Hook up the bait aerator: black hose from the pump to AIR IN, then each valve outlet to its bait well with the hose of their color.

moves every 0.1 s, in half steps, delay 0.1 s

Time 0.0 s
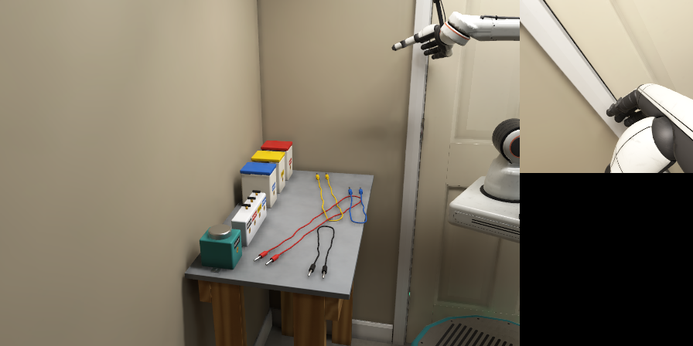C521 R632559696441536572577501563136t521485675i530648677m506649678r482650673l460647646e747554610

hold
Ri499500500m500497500
Ri497500500m500473498r500485502l500497502
Ri494500500m501438479r501441491l502469509
Ri493500499m502424446r502417458l509424494
Rm503447440r503432425l510415454
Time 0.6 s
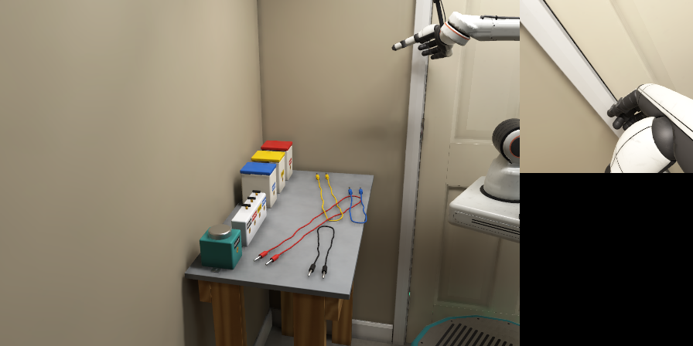C521 R632559696441536572577501563126t521485675i527648677m506615673r482624674l461637651e747554610

Rm502478458r502470436l506447436
Rm501496484l501486452
Rm500499491r501500492l500501482
Rm500500494r501500497l501500495
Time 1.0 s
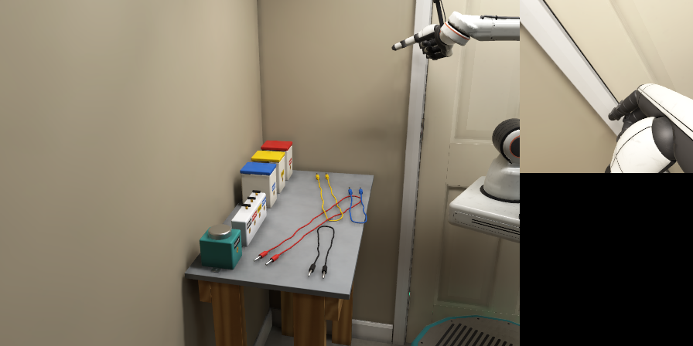C521 R632559696441536572577501563097t521484675i522643678m509562612r485557597l469553593e747554610

Rl501500497 B502502505
B506506516
Rl501501498 B512512531
B518518546
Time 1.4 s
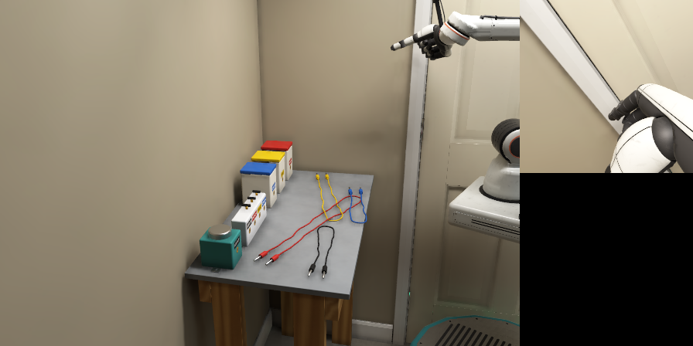C521 R629559694439536571576501565097t521484675i522643678m509562606r486557594l470554587e745554611

Rl500501499 B522524557
Rl500501499 B524527564
Rl500501499 B525528568
B525527569
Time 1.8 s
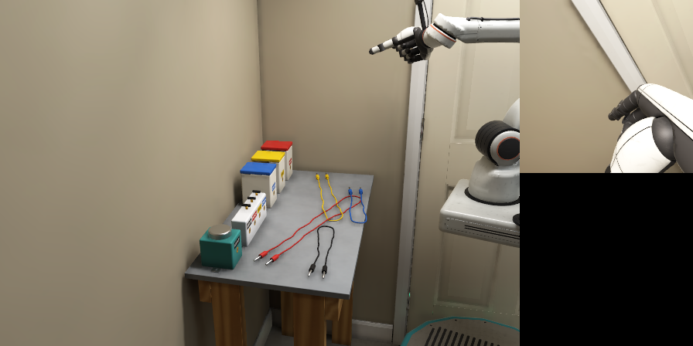C521 R598559675427536558562501578097t521484675i522643678m509562606r486557594l470555585e726554617

B524525565
B520522555
B517518545
B511512531
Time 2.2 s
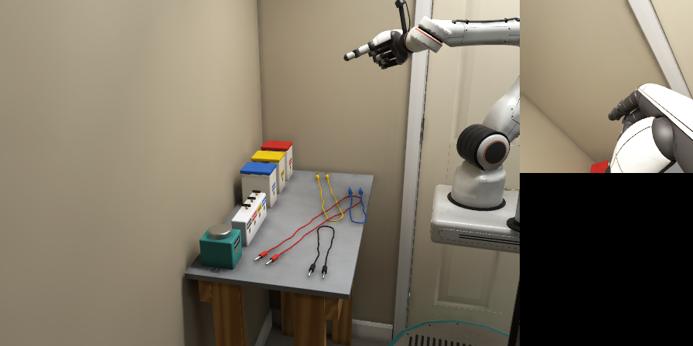C521 R575559655418536545548501588097t521484675i522643678m509562606r486557594l470556585e714554618

B505506515
hold
hold
hold
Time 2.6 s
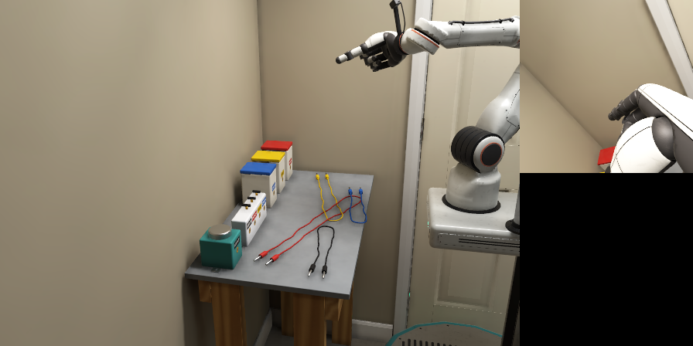C521 R568559646416536540543501590097t521484675i522643678m509562606r486557594l470556585e709554618

hold
hold
R500506500
R499516502e500516500
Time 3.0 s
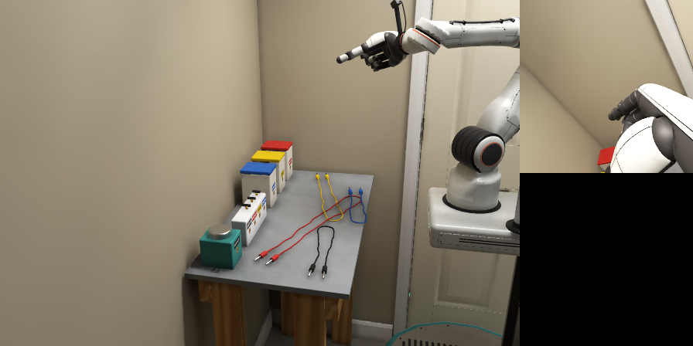C521 R569559646415536540543501590097t521484675i522643678m509562606r486557594l470556585e709554618

R499522502e498524499
R499516502e500520500
hold
hold
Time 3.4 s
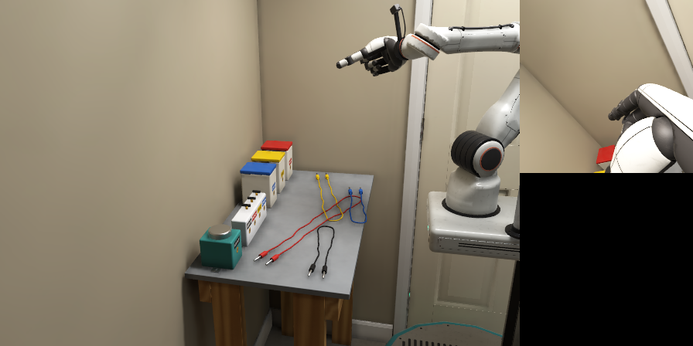C521 R568563646415536540543501590097t521484675i522643678m509562606r486557594l470556585e709558618

hold
R500500500
hold
R488504496501498498500t500505501i500496500
R462512487501494496500t500511501i500491500
R437522478502490491500t500514501i500492499
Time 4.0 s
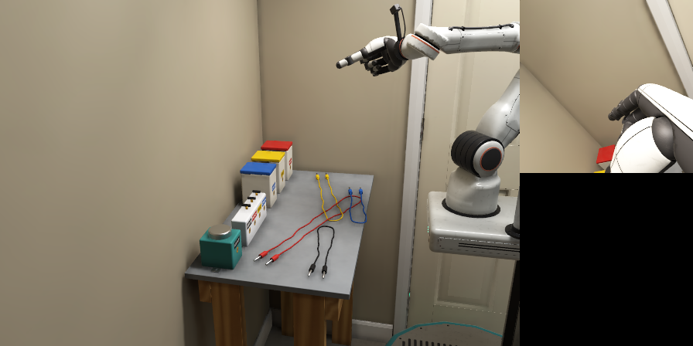C521 R567563645415536539542500591091t521488676i522638679m509562606r486557594l470556585e706556617

R420528470503486490500t500513500i500494498
R414532465504484488500t500512500i500493499
R412536464504484488500t500513500i500488500
R412540461503484490500t500513500i500487500
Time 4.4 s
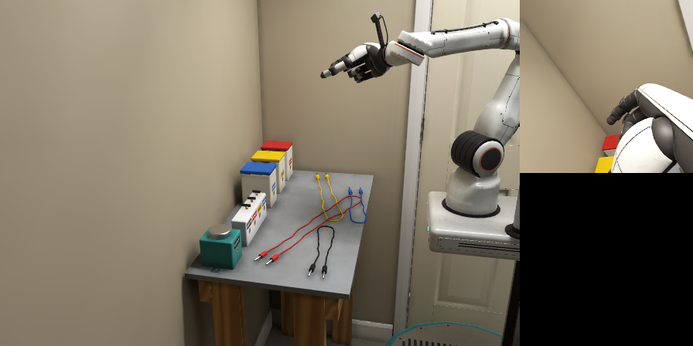C521 R551569639415542533534495594071t522503677i522630678m509562606r486557594l470556585e697550614

R416542462503484490500t500512500i500487499
R420546460504482488500t500509498i499487491
R425552457503482490500t500509493i500488484
R431558456501482488500t500510485i502489481
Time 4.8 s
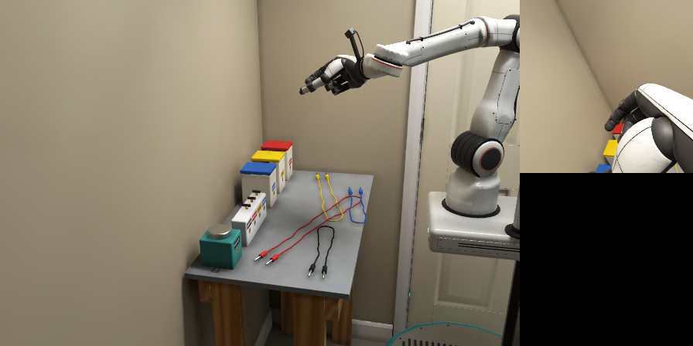C521 R532579630416549525522490597047t522519676i522611675m509562606r486557594l470556585e681544610

R436562455500482487500t500507486i502490488
R445566454500484487500i502490495
R452572451500484487500t502506492i501494499
R459574452498484489500t502511494i500495500
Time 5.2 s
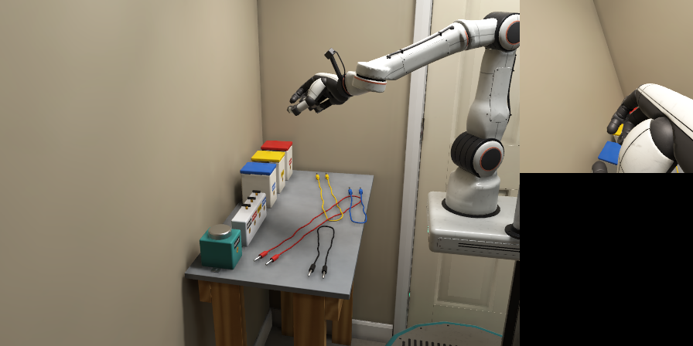C521 R518594620419557515510488599029t522529661i524596657m509562606r486557594l470556585e666542606

R463578452497484488500t502511496i500495500
R472582451498484486500t501508499
R477586450498484486500t500503500
R486586452497486488500i500499500
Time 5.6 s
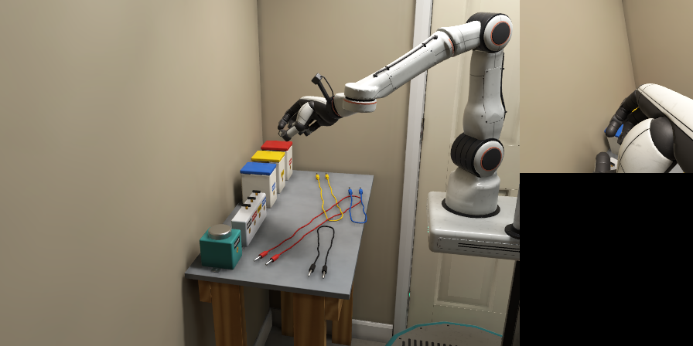C521 R509612608424565506498488599014t524541655i524591657m509562606r486557594l470556585e655542602

R492588454497486488500t500501500
R496588455495486486500t500500499i500497499l500500499
R501588456495488486500t501505497i501493497m500500496r500501497l500500497
R505588456495490486500t500501500i500499500m500501500r499500500l501500500
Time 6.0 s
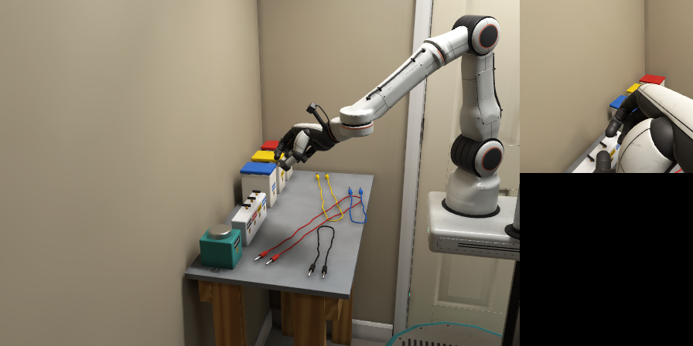C521 R507632597430572497487491599012t524542655i525590657m509562606r486557594l470556585e645543598

R510590457495488486500i499502501m500500501l500500501
R514588461495488486500i499503501
R516590462495490486500i500501500
R515588464497488488500l501500500
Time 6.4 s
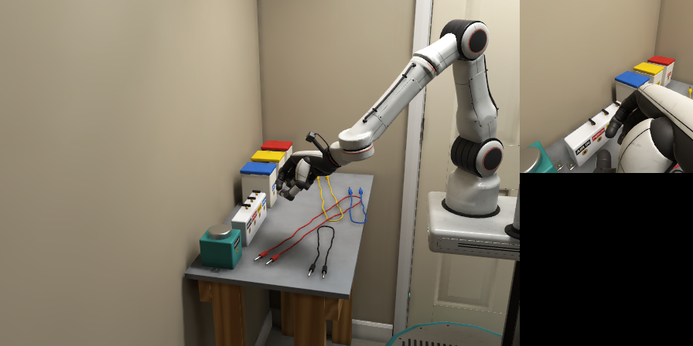C521 R508653587439578490478496598011t524544655i525589657m509562605r485557594l469556585e636545594

R511588468498488486500
R506574479500488487500
R501556488500490490500
R500532497499494494500
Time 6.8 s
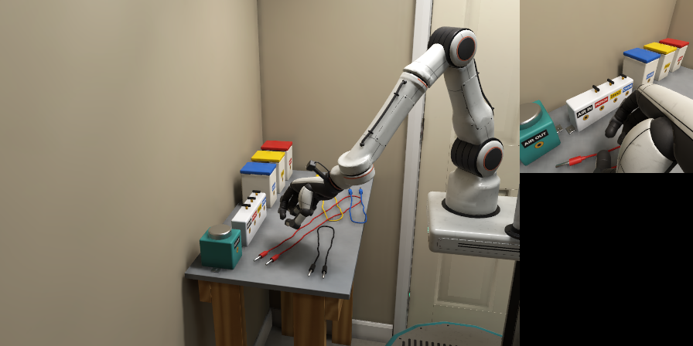C521 R511674579448584484469499595011t524543655i525589657m509562605r485557594l470556585e625550588

R500512500500496497500
hold
hold
hold
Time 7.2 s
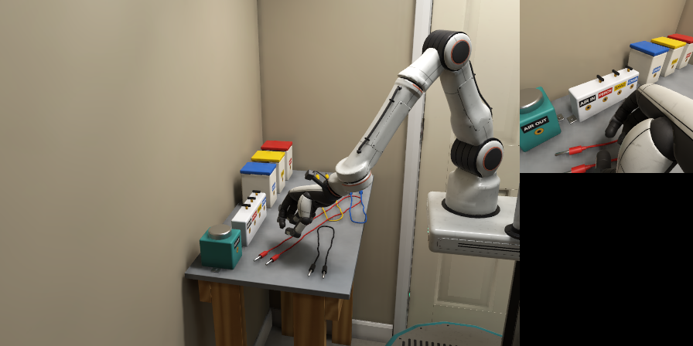C521 R511677578450585483467500594011t524543655i525590657m509562605r485557594l470556585e624551588

hold
R503496502
R503494502
R503496502
hold
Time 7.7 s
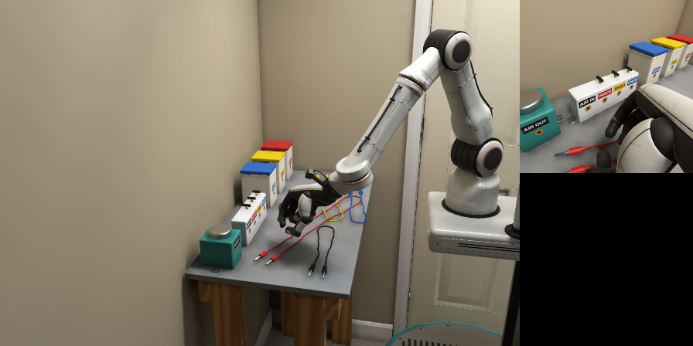C521 R511677578450585483467500594011t524543655i525590657m509562605r485557594l470556585e624550588

hold
hold
R498512493
R493528482
R489540474500498500500
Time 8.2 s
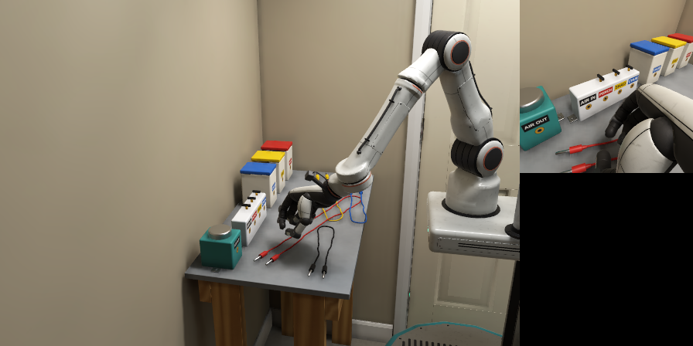C521 R510679577451585483467500594011t524543655i525590657m509562605r485557594l470556585e623551588

R489544474500496500500
R491536478
R495524484
hold
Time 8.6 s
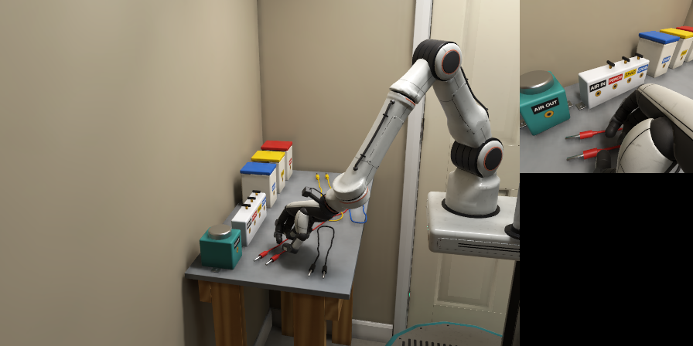C521 R507688571451585482465500594011t524543655i525590657m509562605r485557594l470556585e615557582

R501500498
R502498501
hold
hold
R500500500500498500500
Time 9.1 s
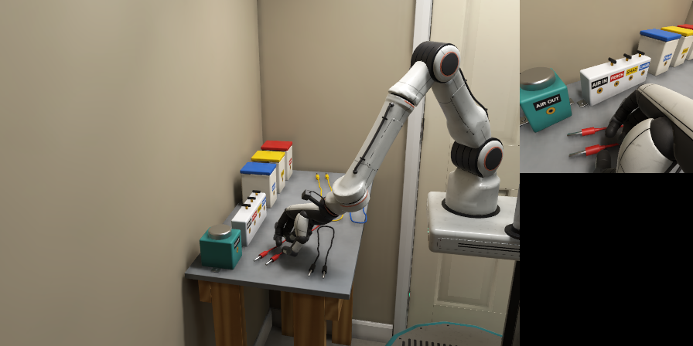C521 R507689571451585482465500594011t524543655i525590657m509562605r485557594l470556585e615557582

R497504498
R495504496
R496504495500498500500
R496504495
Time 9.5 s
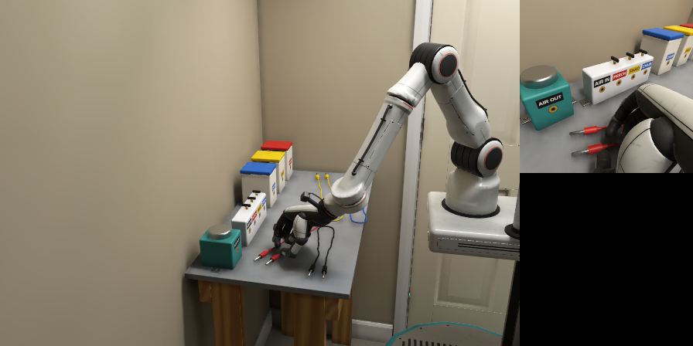C521 R506690570451585481464500593011t524543655i525590657m509562605r485557594l470556585e614558581

R495504496499498502500
R495504496
R498506496500498500500
R498506496
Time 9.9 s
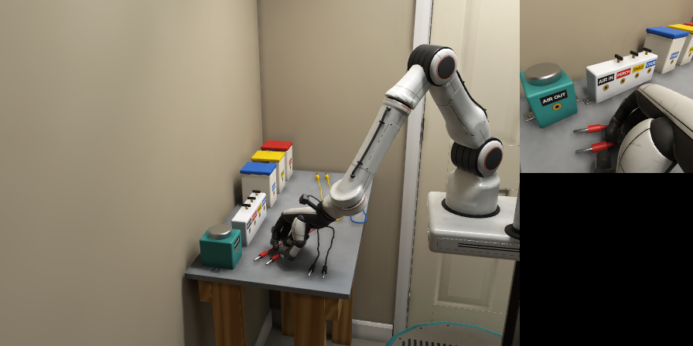C521 R505691569451585481463500593011t524543655i525590657m509562605r485557594l470556585e612559581

R498506499
R497506500
R497508500
R498508499
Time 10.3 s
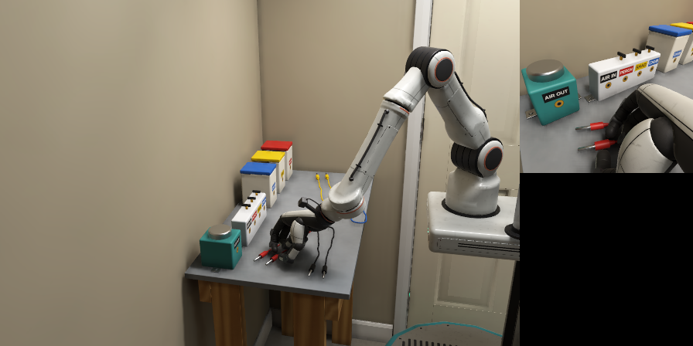C521 R504693568451585480463500593011t524543655i525590657m509562605r485557594l470556585e611560580

R500508500
R500506500
R502506501
R502508501
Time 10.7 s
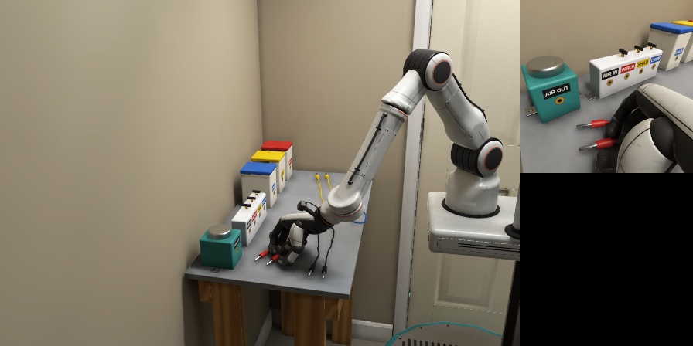C521 R504696568452585480462500593011t524543655i525590657m509562605r485557594l470556585e609562579

R502510501
R502498501
Rr501500500
hold
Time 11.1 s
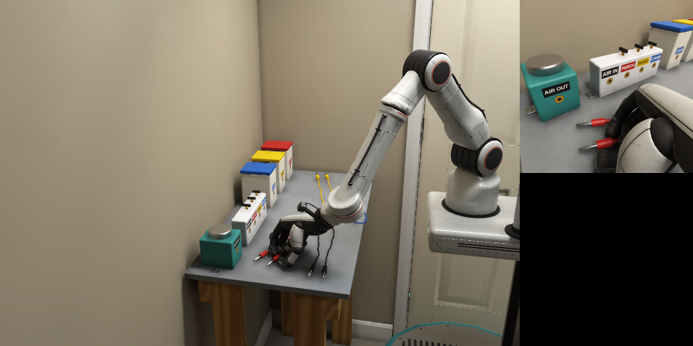C521 R503696568452585480462500593011t524543655i525590656m509562605r486557594l470556585e609562579

hold
hold
Rr499500500
Rt500501500i500499500
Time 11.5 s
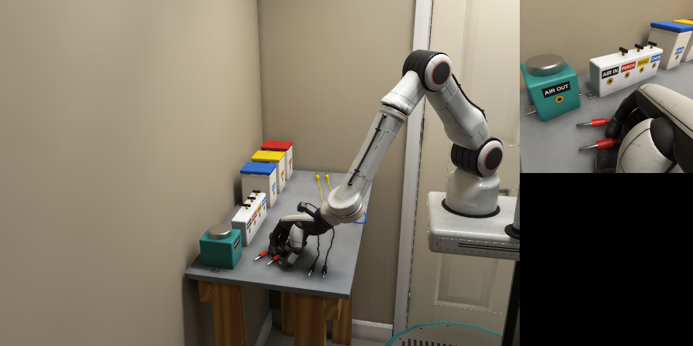C521 R503696568452585480462500593011t524543655i525590656m509562605r486557594l470556585e609562579

R500498503t500505500i500495500
R498498506499498502500
Rt500504500i500495500
Rt500499499i500499499
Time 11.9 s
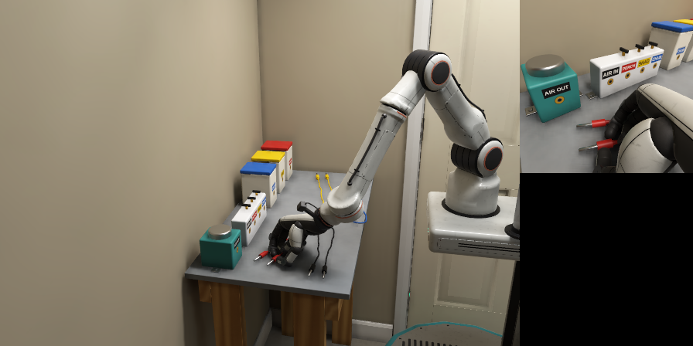C521 R503696568451585479462500592005t524548655i525586657m509561605r486557594l470556585e609562579

R502498501500500500500t501504498i501495498m500500498r500501497l500500498
Rt501507497i502492496m500500495r500500496l501500496
Rt501505499i501495498r500500496l501501496
Ri500496499m500500495r500500496l501501496
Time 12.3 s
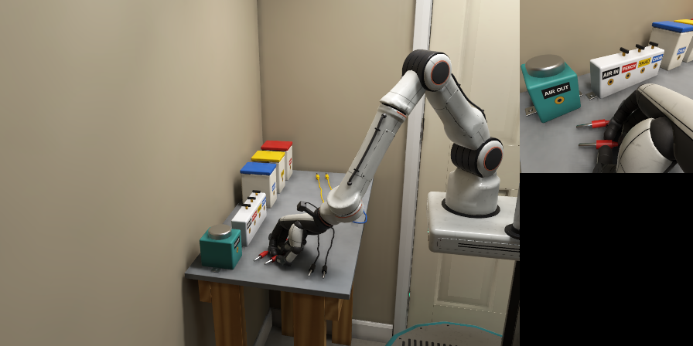C521 R503696568452585480462500592000t525551653i526582655m509561601r486557591l470556582e609562579

Rm500500496r500500496l501501496
Rt500503499m500500496r500501496
Ri501497499m500500496r500501496l500501497
Rt500504499m500500496r500501496l500501497
